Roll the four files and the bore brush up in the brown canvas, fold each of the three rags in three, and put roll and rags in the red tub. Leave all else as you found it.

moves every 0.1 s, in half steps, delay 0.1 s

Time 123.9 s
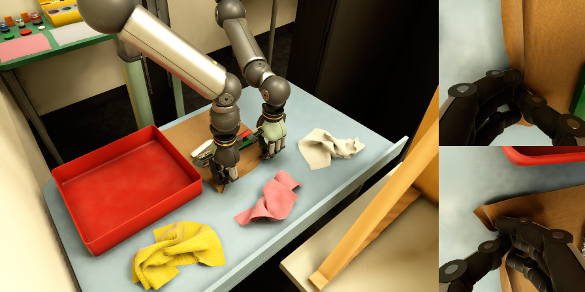C544 R503669394500600500440500580000t500490645i523494642m500508647r477500645e449546395 L537670419500600500440500580000t500511645i523501646m500495648r477506643e508593503

L499504504
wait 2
R497496501 L499498504498500499500
R496490502497502498500 L498492506497500498500
R494484501493502496500r500494497 L498482506495500497500
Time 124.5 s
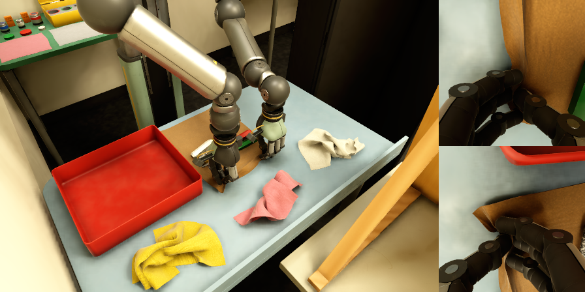C544 R503669394500600500439500580000t500491645i523494642m500508648r477500645e449546395 L537670419500600499440501580000t500511645i523501645m500494647r477507642e508593503

R493476503492500494500 L497476508494500494500
R491474506490500493500 L494474513491500492500
R489472509488500492500 L493472514489502491500
R488472511487502491500 L491474518487500491500
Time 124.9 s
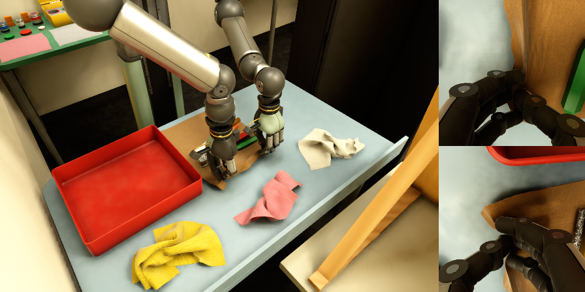C544 R502665395504600495440506579000t500493644i523493642m500510649r477500645e445543391 L536666420504600494440507580000t500510645i523502645m500494648r477507642e508595509

R487472513485502490500 L492474519485500490500
R487478513487500491500 L491478518489500491500
R490482508492500494500 L494484513493500493500
R493490503495502497500 L497492508
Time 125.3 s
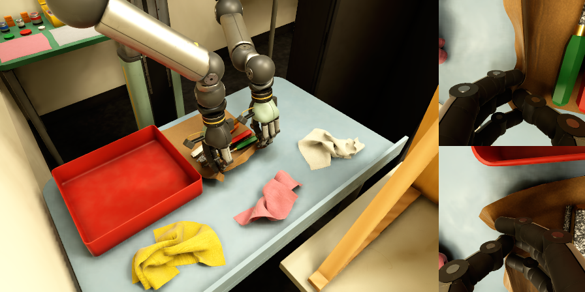C544 R500660398511598485441519578000t500493644i523493642m500510649r477500645e440540388 L533660424512598485441519578000t500510645i523502645m500494648r477507642e508597519

R496496499 L499498504498500499500
L502500504
hold
L502496504498500499500
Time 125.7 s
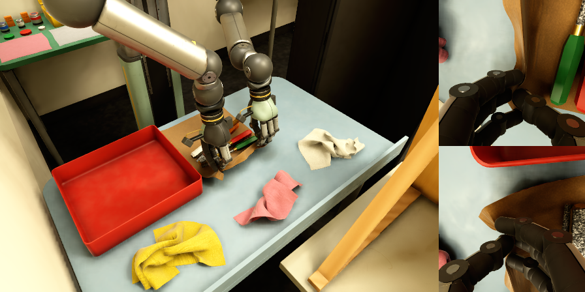C544 R500659398512598484441521578000t500493644i523493642m500510649r477500645e439539387 L533660424512598483441521578000t500510645i523502645m500494648r477507642e508598521

R492492504495500497500 L499492509495500497500
R488486511490500493500 L492488516491500492500
R480480520483500489500 L485482526484500487500
R475478527478500486500 L482476531479500484500
